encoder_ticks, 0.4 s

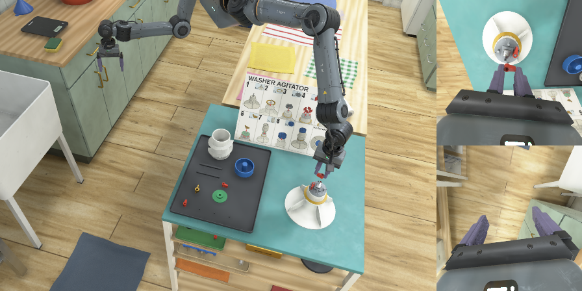R joints 15 -5 -1 87 18 -98 87, 529 -203 72, 8 13 -99, 97 -23 4, 94. L joints 45 120 -111 74 -32 35 -81, -50 808 198, 0 -1 -100, 65 -76 1, 24. Torso joints 570. Base. Camera 638 1391 1238, -28 -60 -75, -93 37 4
2218,1991,2035,3043,2257,930,3042,94,2555,3418,786,2889,1681,2451,1129,24,570,0,0,2048

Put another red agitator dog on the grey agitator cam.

2218,1992,2034,3045,2257,928,3043,94,2589,3394,735,2866,1706,2446,1130,16,569,0,0,2048
